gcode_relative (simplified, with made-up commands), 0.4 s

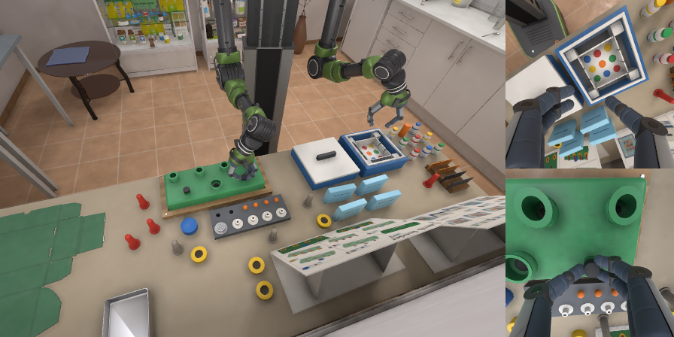R 529 -165 86, -1 5 -100, -27 96 6, 13, tips 0 -15 143, 12 15 146, -12 16 146. L 396 390 217, 0 0 -100, 37 93 0, 44, tips 0 31 145, 12 -30 147, -12 -30 147. Base. Camera 1077 -209 814, -62 9 -78, 9 99 4

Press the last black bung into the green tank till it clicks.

T1 G91 G1 X0.1 Y-0.1 Z0.5 A0.0 B0.0 C0.0 S21.1
T1 M100 (thumb) 0.0 -18.3 6.3
T1 M100 (index) 0.0 16.2 4.9
T1 M100 (middle) 0.0 15.4 4.9
T2 G91 G1 X0.1 Y-0.1 Z0.0 A0.0 B0.0 C0.0 S44.5
